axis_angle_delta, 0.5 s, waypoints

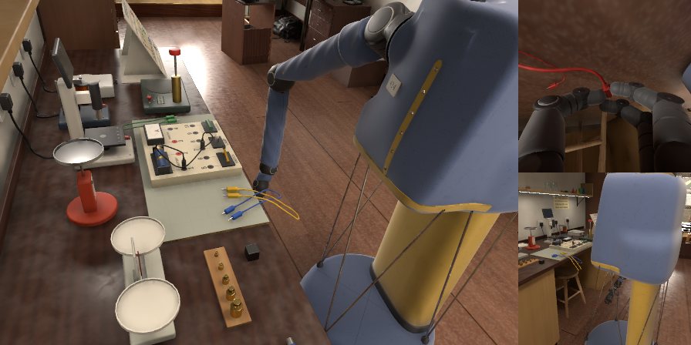R 385 -471 126, 32 50 -81, -61 76 24, 0, tips 0 -10 159, 15 17 160, -15 2 158. Base. Camera 733 730 1431, -24 -77 -59, -97 23 9

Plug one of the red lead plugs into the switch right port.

position: 0.0 0.0 12.4; gripper: 0.0; thumb: 0.0 0.7 -0.4; index: 0.0 -0.9 -0.4; middle: 0.0 -0.2 -0.2
